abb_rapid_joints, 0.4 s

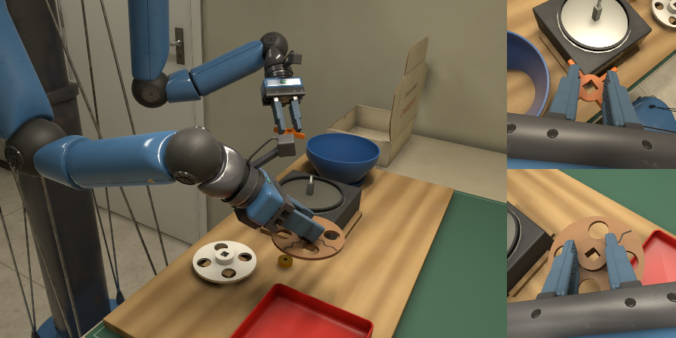R joints -7 14 94 35 -69 136, 624 -25 160, 50 61 -62, 77 -64 0, 32. L joints 44 -11 125 50 -103 111, 401 293 166, 55 -50 -67, -67 -75 0, 29. Torso joints 767. Base. Camera 882 -565 557, -50 74 -46, 82 57 2
T_ROB_R: MoveAbsJ [-7.4,13.5,94.1,35.1,-68.7,136.1], vmax, fine, tool0;
T_ROB_R: g_MoveTo 32.2;
T_ROB_L: MoveAbsJ [43.6,-10.8,125.2,49.5,-102.9,111.5], vmax, fine, tool0;
T_ROB_L: g_MoveTo 28.5;
Set_torso [767.3];
Set_base [0.0,0.0,0.0];

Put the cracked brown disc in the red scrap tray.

T_ROB_R: MoveAbsJ [2.0,17.2,85.9,37.9,-66.7,130.3], vmax, fine, tool0;
T_ROB_R: g_MoveTo 0.1;
T_ROB_L: g_MoveTo 0.4;
Set_base [0.0,-0.1,0.0];
